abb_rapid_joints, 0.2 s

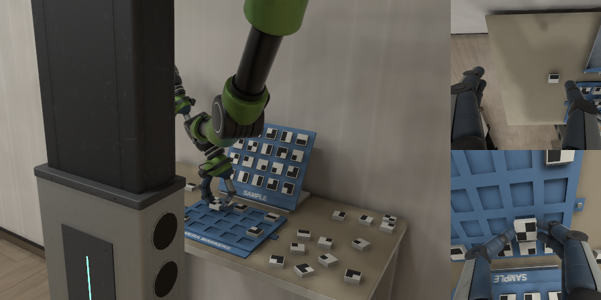R joints -50 28 49 -25 -108 -41, 428 117 45, 0 0 -100, 1 100 0, 32, tips 0 -25 146, 12 25 147, -12 25 146. L joints 25 36 54 36 -111 65, 613 400 158, -1 0 -100, -13 -99 0, 126, tips 0 75 145, 12 -74 147, -12 -74 147. Torso joints 775. Base. Camera -629 -540 632, 81 49 -32, 52 -85 3
T_ROB_R: MoveAbsJ [-49.6,27.9,49.1,-25.4,-107.7,-40.7], vmax, fine, tool0;
T_ROB_R: g_MoveTo 32.1;
T_ROB_R: Set_thumb [0.0,-24.7,145.5];
T_ROB_R: Set_index [11.5,24.5,146.5];
T_ROB_R: Set_middle [-11.5,24.5,146.5];
T_ROB_L: MoveAbsJ [24.6,36.3,54.2,35.6,-110.6,64.9], vmax, fine, tool0;
T_ROB_L: g_MoveTo 126.1;
T_ROB_L: Set_thumb [0.0,75.2,145.4];
T_ROB_L: Set_index [11.5,-74.1,146.5];
T_ROB_L: Set_middle [-11.5,-74.1,146.5];
Set_torso [775.5];
Set_base [0.0,0.0,0.0];

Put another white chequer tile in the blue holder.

T_ROB_R: MoveAbsJ [-49.5,28.5,47.0,-25.3,-106.4,-40.6], vmax, fine, tool0;
T_ROB_R: g_MoveTo 17.0;
T_ROB_R: Set_thumb [0.0,-19.3,144.4];
T_ROB_R: Set_index [11.5,18.8,145.3];
T_ROB_R: Set_middle [-11.5,18.8,145.3];
T_ROB_L: MoveAbsJ [24.7,36.3,54.2,35.6,-110.5,64.9], vmax, fine, tool0;
Set_base [-0.2,0.0,0.0];
